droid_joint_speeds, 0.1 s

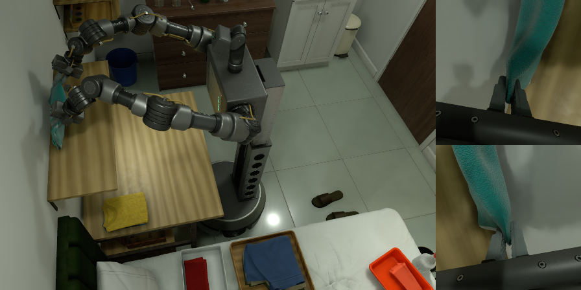R joints 120 5 -109 47 -61 11 -135, 793 -110 1339, 65 15 -74, 75 1 66, 10. L joints 121 5 -114 49 -57 15 49, 793 108 1340, 65 -17 -74, -75 -1 -66, 10. Torso joints 828. Base. Camera 435 1045 2429, -17 -54 -82, -97 24 5

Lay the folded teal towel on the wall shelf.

[0.00, 0.26, 0.13, 0.69, 0.01, -0.42, 0.31, 0.95, 0.01, 0.25, 0.16, 0.63, 0.00, -0.40, 0.25, 0.94, 0.000, 0.000, 0.000, 0.00]
